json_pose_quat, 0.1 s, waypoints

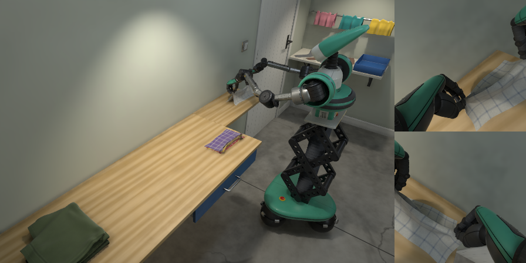R 648 -194 954, 0 8 -100, 100 -4 -1, 0, tips 14 44 123, 22 50 125, 3 51 125, -12 47 122, -28 49 110. L 665 4 953, -2 -8 -100, -99 13 1, 0, tips 16 -42 122, 21 -56 125, 4 -54 124, -13 -51 122, -28 -53 109. Base. Camera -305 1789 1924, 49 -67 -56, -80 -60 1
{"right": {"position": [0.648, -0.194, 0.954], "rotation": [0.031, -0.721, -0.692, -0.028], "gripper": 0.000, "thumb": [0.014, 0.044, 0.123], "index": [0.022, 0.050, 0.125], "middle": [0.003, 0.051, 0.125], "ring": [-0.012, 0.047, 0.122], "little": [-0.028, 0.049, 0.110]}, "left": {"position": [0.665, 0.004, 0.953], "rotation": [0.032, 0.658, -0.752, 0.023], "gripper": 0.000, "thumb": [0.016, -0.042, 0.122], "index": [0.021, -0.056, 0.125], "middle": [0.004, -0.054, 0.124], "ring": [-0.013, -0.051, 0.122], "little": [-0.028, -0.053, 0.109]}, "base": [0.000, 0.000, 0.000]}

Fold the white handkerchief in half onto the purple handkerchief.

{"right": {"position": [0.648, -0.194, 0.982], "rotation": [0.032, -0.722, -0.690, -0.027], "thumb": [0.017, 0.057, 0.118], "index": [0.020, 0.042, 0.123], "middle": [0.004, 0.047, 0.123], "ring": [-0.012, 0.048, 0.122], "little": [-0.028, 0.049, 0.109]}, "left": {"position": [0.666, 0.004, 0.981], "rotation": [0.034, 0.655, -0.755, 0.022], "thumb": [0.016, -0.050, 0.119], "index": [0.020, -0.048, 0.122], "middle": [0.004, -0.053, 0.124], "ring": [-0.013, -0.052, 0.122], "little": [-0.028, -0.054, 0.109]}}
